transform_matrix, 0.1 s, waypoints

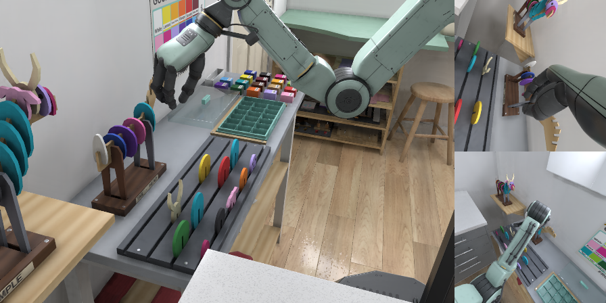R 672 160 202, 21 -12 -97, 58 81 3, 15, tips 19 39 149, 31 73 151, 8 73 150, -13 49 79. Base. Camera 343 1002 580, 21 -84 -50, -97 -26 3
matrix: -0.786 0.580 0.214 0.672 0.568 0.814 -0.121 0.160 -0.245 0.027 -0.969 0.202; gripper: 0.015; thumb: 0.019 0.039 0.149; index: 0.031 0.073 0.151; middle: 0.008 0.073 0.150; ring: -0.013 0.049 0.079
base: 0.000 0.000 0.000

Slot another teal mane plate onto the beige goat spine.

matrix: -0.578 0.796 0.178 0.623 0.769 0.605 -0.209 0.135 -0.274 0.017 -0.962 0.186; gripper: 0.016; middle: 0.009 0.073 0.150; ring: -0.013 0.049 0.078
base: 0.001 0.000 0.000
